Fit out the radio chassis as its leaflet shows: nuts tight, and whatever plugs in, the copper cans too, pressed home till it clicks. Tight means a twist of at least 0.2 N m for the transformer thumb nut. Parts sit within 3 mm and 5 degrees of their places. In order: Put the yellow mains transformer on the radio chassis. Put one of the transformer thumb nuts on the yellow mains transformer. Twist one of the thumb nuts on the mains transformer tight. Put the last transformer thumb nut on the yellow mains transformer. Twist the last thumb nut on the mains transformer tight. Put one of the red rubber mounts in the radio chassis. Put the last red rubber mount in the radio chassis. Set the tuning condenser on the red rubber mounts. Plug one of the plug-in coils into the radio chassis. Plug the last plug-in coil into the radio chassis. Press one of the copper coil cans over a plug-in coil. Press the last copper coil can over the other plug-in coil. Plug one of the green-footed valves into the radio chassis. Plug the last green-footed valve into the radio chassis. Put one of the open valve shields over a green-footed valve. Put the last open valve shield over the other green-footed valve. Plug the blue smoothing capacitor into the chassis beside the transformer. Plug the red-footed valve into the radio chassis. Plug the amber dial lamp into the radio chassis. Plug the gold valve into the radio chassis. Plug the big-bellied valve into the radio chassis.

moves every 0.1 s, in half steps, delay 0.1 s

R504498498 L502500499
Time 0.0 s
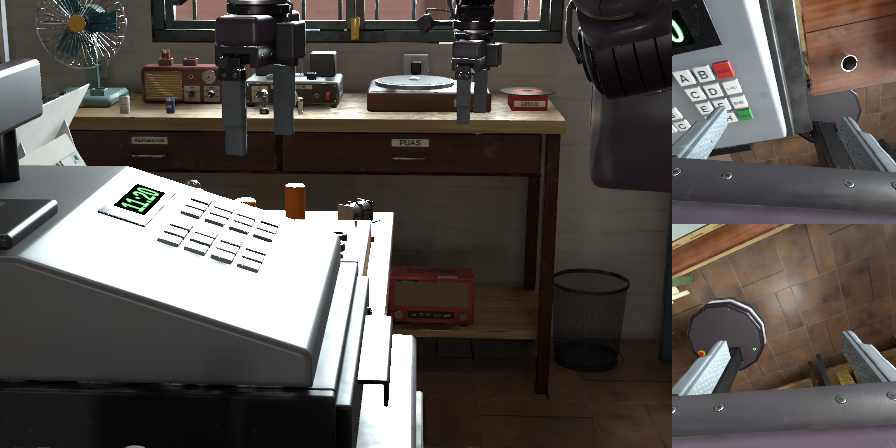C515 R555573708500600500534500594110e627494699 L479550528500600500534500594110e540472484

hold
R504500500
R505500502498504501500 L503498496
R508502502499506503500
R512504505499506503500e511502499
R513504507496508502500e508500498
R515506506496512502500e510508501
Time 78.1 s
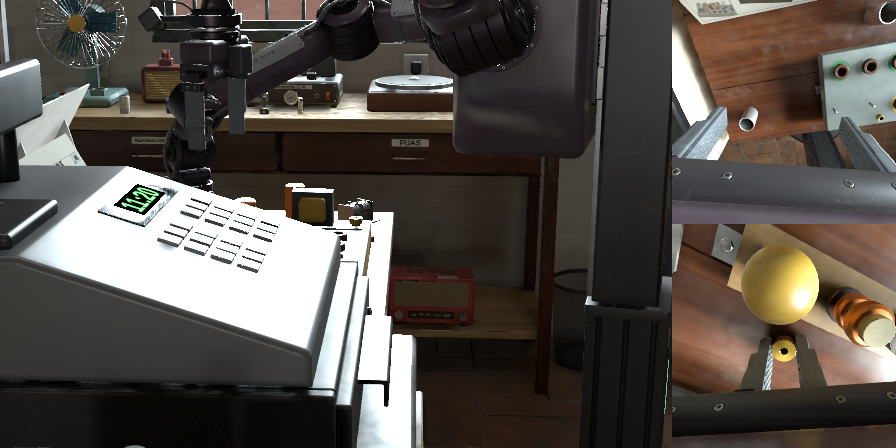C515 R438637691500600500455500589022e504534706 L460563601500600500532500595110e504473542

R505478502
R506462503500496500500
R514454508500484500500
R521452514500472500500
R526454518500466500500e510456531
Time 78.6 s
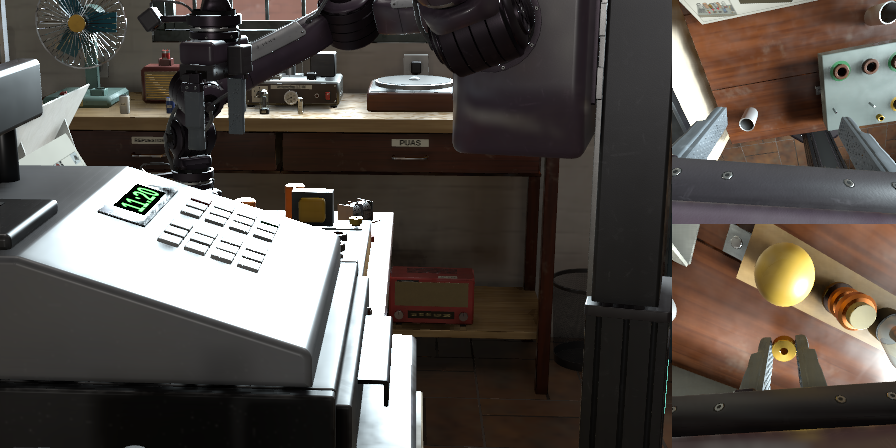C515 R439630692500600500451500587022e505529710 L460563601500600500532500595110e504473541

R530462522500464500500e513456532
R535470526500464500500e516464534
R539476529499464498500e519466535
R541480533497464499500e522476540
R543486533498464501500e528488546
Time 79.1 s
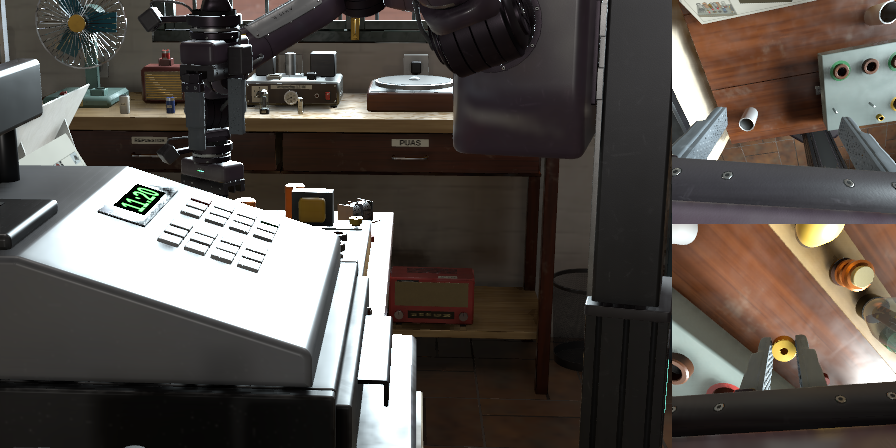C515 R446620698500600500424500565022e510516721 L460563601500600500532500595110e504473541

R543490533500464500500e527490540
R542490532500464500500e525488534
R540488531500464500500e525494534
R542492532500464500500e529500537
R543490533500464500500
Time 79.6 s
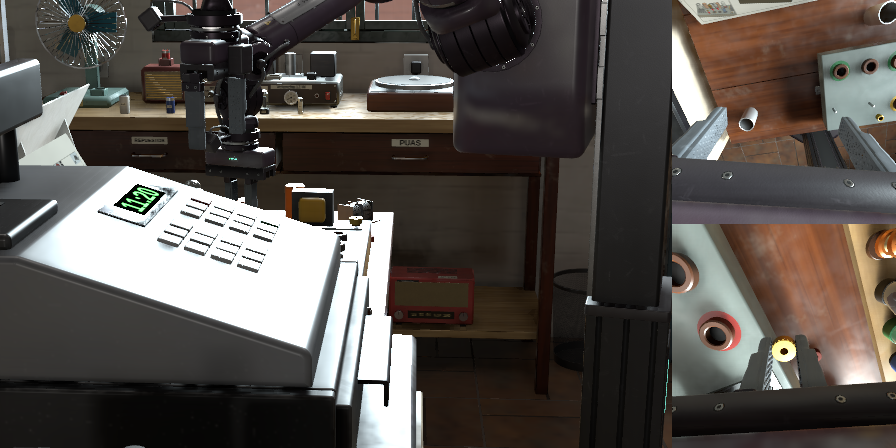C515 R457617707500600500406500535022e519512734 L460562601500600500533500595110e504473542

R541490533500466500500e532494533
R539492529500474500500e527504529
R531494524500482500500e524502523
R518494513500490500500e514502513
Re500502500
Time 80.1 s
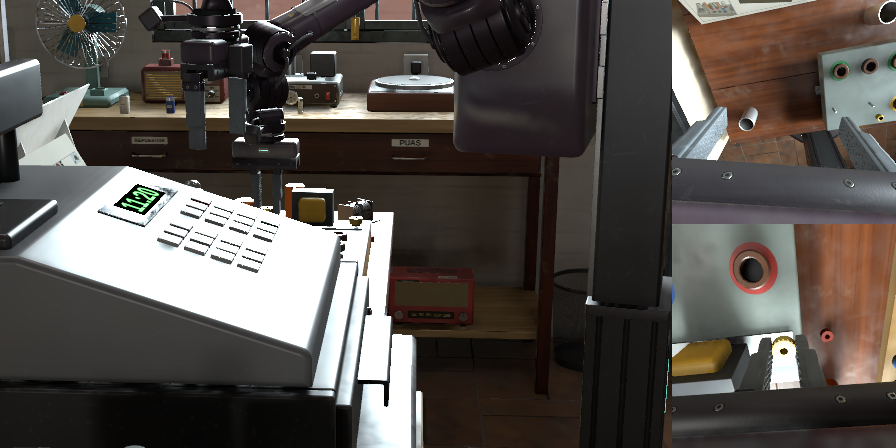C515 R467616716500600500400500507022e528511744 L460562601500600500532500595110e504473542

hold
R502500499
hold
hold
R504498503
